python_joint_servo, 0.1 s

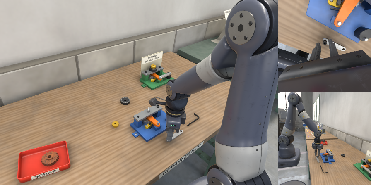R joints 15 22 117 0 41 119, 354 -81 41, -1 0 -100, 72 -70 0, 26. Torso joints 484. Base. Camera 14 365 641, 63 -51 -59, -60 -80 5
arm.servo_j([0.269, 0.384, 2.045, -0.001, 0.718, 2.074])
arm.gripper.move(0.026)
torso.move(0.484)
base.move(0.000, 0.000, 0.000)

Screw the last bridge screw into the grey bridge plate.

arm.servo_j([0.271, 0.408, 2.053, -0.001, 0.684, 2.072])
